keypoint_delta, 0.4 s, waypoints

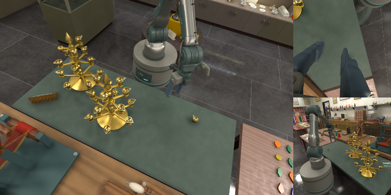R 226 662 537, 1 100 2, 89 -2 45, 50. Base. Camera 878, 7 81 59, 100 -9 0

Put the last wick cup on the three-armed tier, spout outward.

R614583464505500498505499497 B500500500
